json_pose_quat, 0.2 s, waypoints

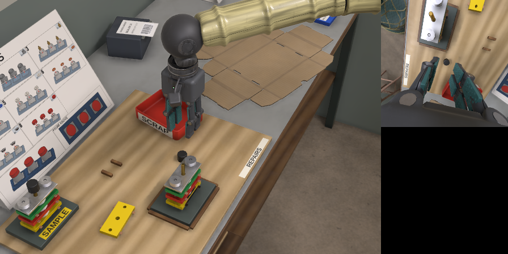R 737 -18 950, 0 1 -100, 95 32 1, 35. Camera 46 577 1774, 55 -49 -68, -67 -74 -1
{"arm": {"position": [0.737, -0.018, 0.950], "rotation": [0.001, -0.584, -0.811, -0.005], "gripper": 0.035}}

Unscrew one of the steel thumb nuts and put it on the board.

{"arm": {"position": [0.717, -0.005, 0.971], "rotation": [0.001, -0.627, -0.779, -0.003]}}
